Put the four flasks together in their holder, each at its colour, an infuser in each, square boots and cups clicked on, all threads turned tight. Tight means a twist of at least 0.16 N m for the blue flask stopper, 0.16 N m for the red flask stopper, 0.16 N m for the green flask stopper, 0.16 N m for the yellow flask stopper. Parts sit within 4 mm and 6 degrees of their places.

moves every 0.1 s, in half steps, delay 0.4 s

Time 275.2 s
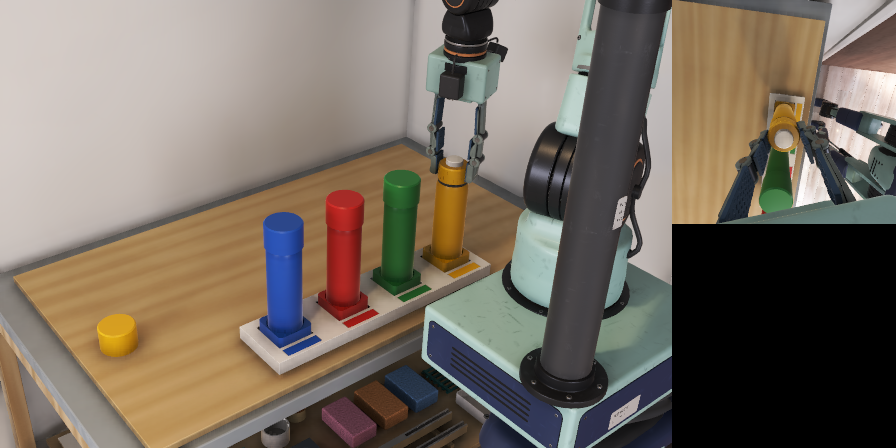C531 R550662566499600500581500441047e588536509

R500500500499610497500
R500500500498610499500e480498495
R500500500500600500500
R501500498500562500500
hold
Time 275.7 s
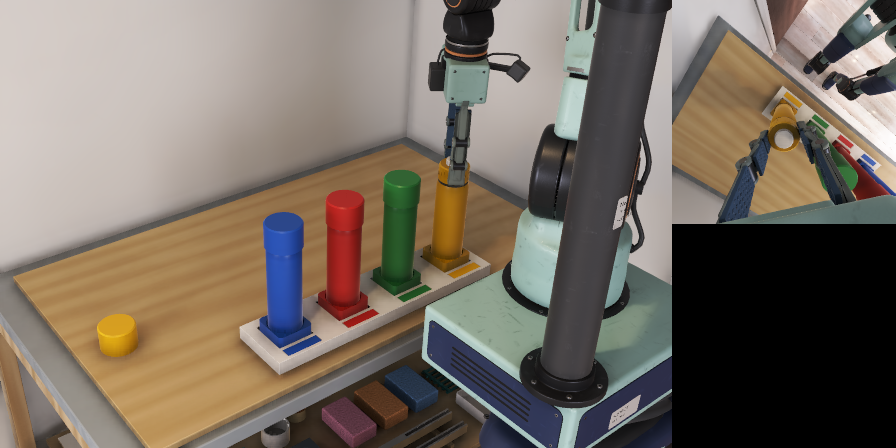C531 R550663566499600500492500400047e580534506

hold
hold
R500500500500482500510
R500500500500460500500
R500500500500430500500e518504509
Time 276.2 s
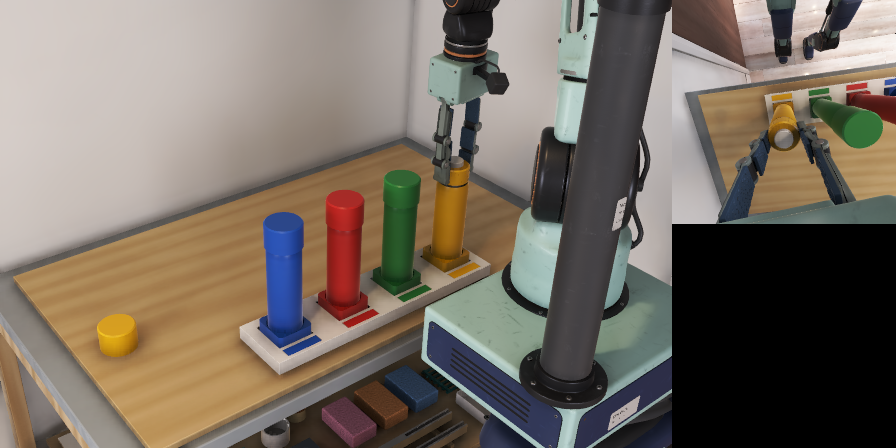C531 R550663566499600500429500429047e576533505

R500500500500404500500
R502500501500392500500
R500502500500390500500e527508509
R500500500500388500500
R500500500500388500500e532510510
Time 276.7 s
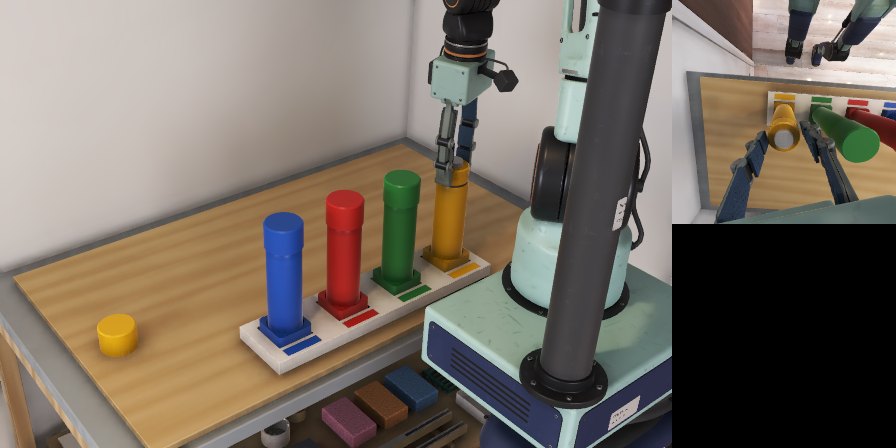C531 R550663566499600500454499411057e578534506

R500500500500388500500
R500500500500390500500e537512513
R500500500500390500500
R500502500500388500500
R500502500500390500500e544522517
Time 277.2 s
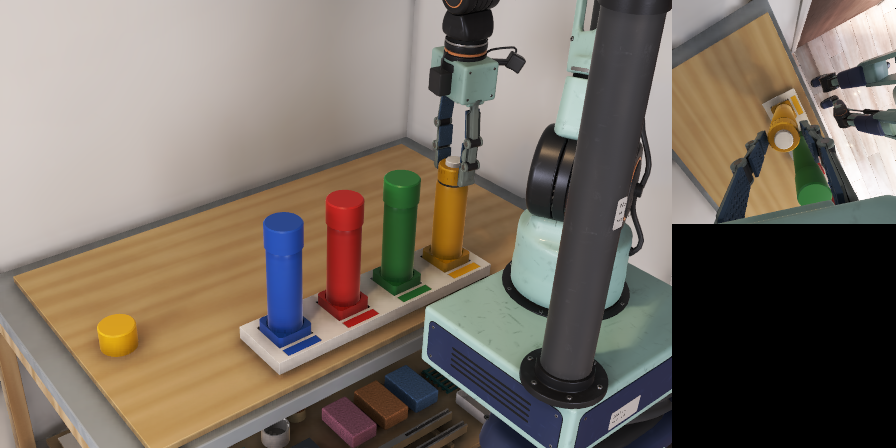C531 R550663566499600500554500416057e585536508

R500500500499388502500
R500500500499390502500
R498500499500390500500e546530521
R498500499500390500500
R502500501500392500500e548538522
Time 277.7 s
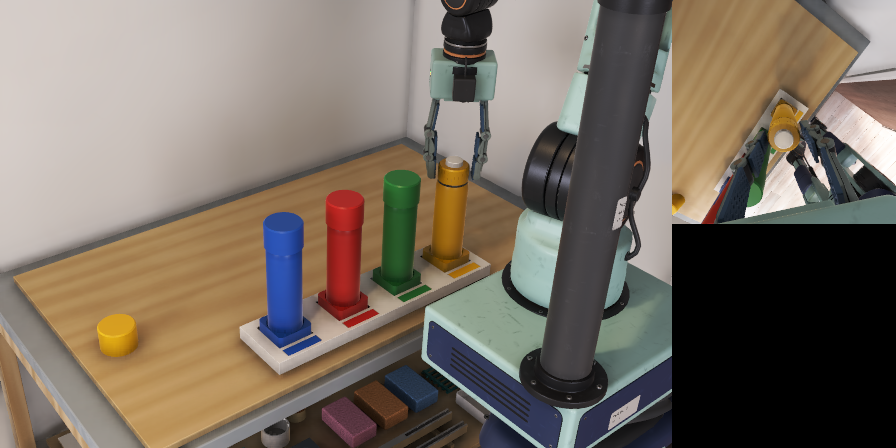C531 R550663566499600500600501506057e595540512

R500500500500390500500
R500500500500390500500
R500500500500392500500e542544523
R500502500500392500500
R500502500500390500500
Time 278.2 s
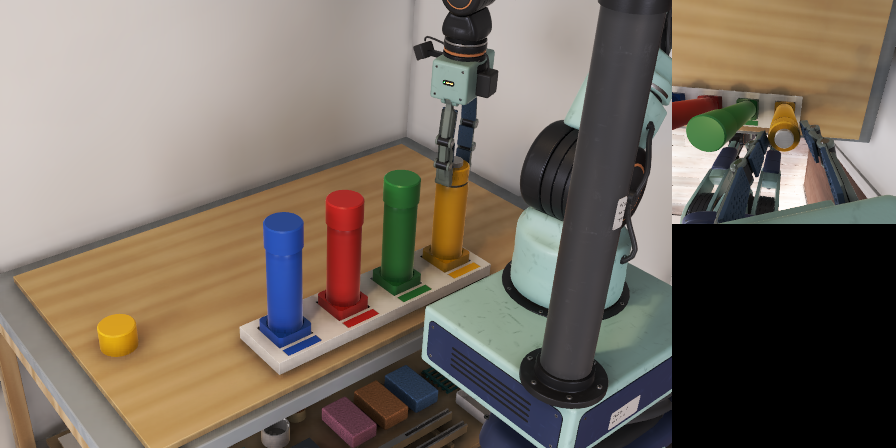C531 R550662566499600499545501589057e608548517

R498500499500390500500e533548520
R498500499500388500500
R502500501500396500500
R500500500500436500500
R500500500500478500500
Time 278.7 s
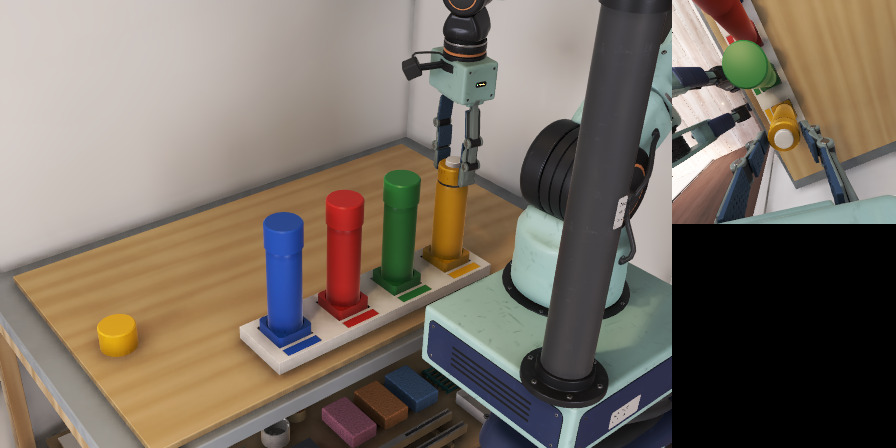C531 R550662567499600500445500584057e619560523

R500502500
hold
R500500500500504500487
R500500500500518500500e500498500
R500500500500538500500
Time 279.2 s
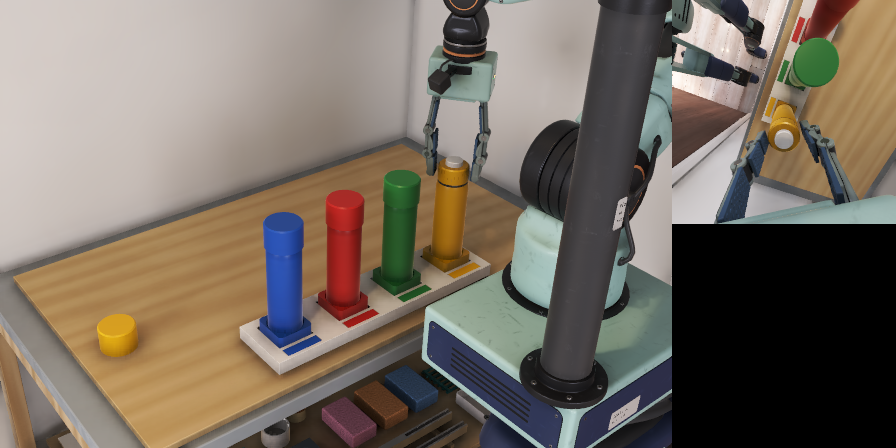C531 R550662566499600500404499528057e624568526

R499500502500568500500
R499500502500596500494e474462485
R500500500500606500500
R498500499500610500500e466456482
R498502499500610500500
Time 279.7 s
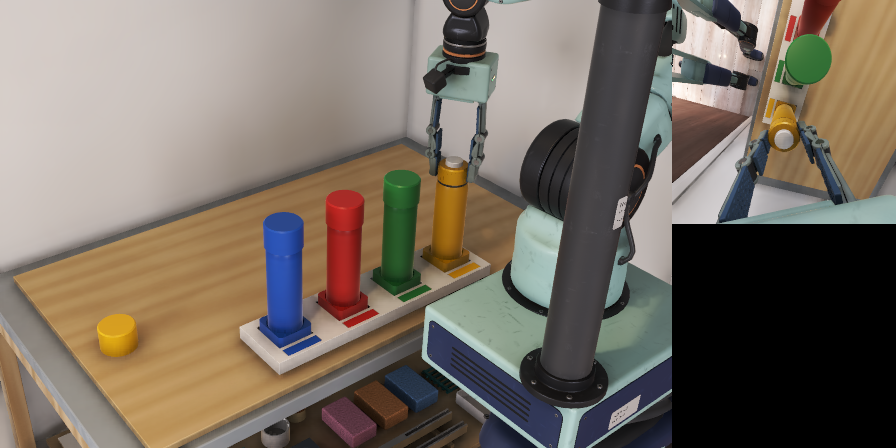C531 R550662566499600500409499541048e624567526

R499502502500608500500
R500502500498610499500e457460481
R500502500498610499500
R500502500499610497500e456464483
R500502500498610499500
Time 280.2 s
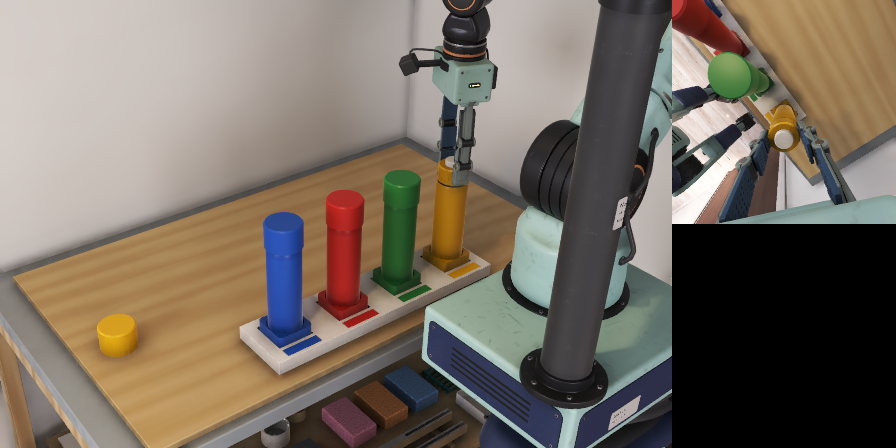C531 R549662567499600500483500599047e616555521

R500502500500610500500
R500502500500608500500e455472482
R500502500500610500500
R500502500500610500500e459480487
R500502500500608500500
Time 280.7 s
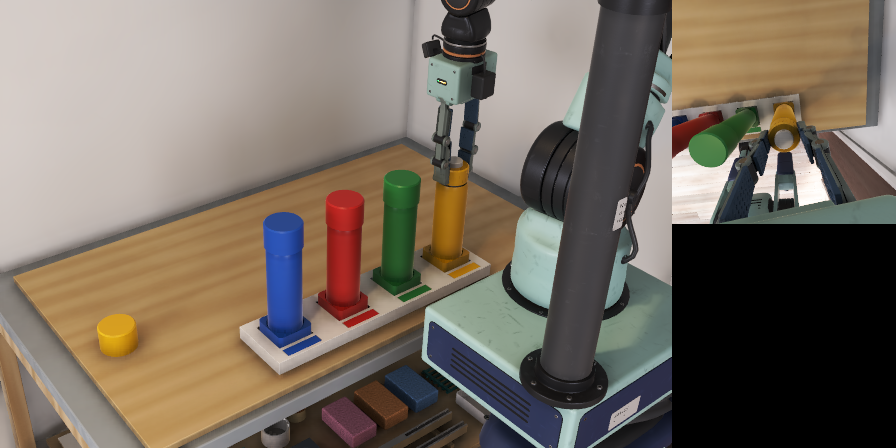C531 R550663567499600499577501563047e603545515

R500502500500610500500
R500502500500608500500e464488490
R500502500500610500500
R500502500500608500500
R498502499500608500500e471492494
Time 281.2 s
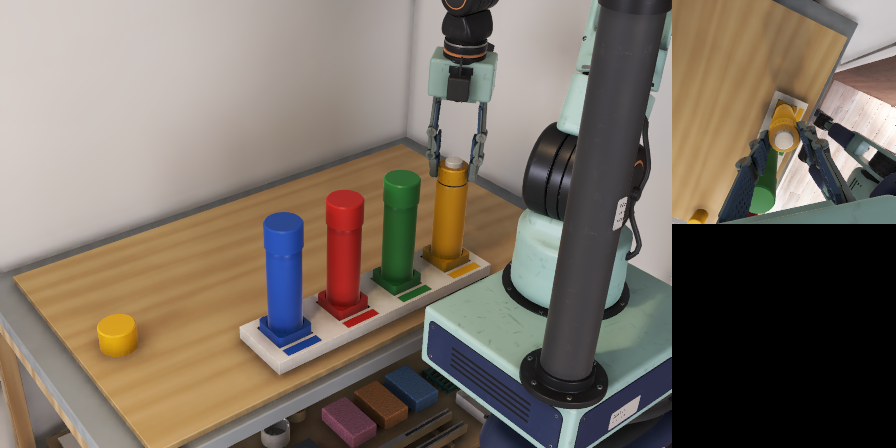C531 R550663567499600500594501465047e591538511

R498502499500610500500
R500502500500610500500
R497502501498610499500
R497502501498602499500e483500497
R500502500500566500500
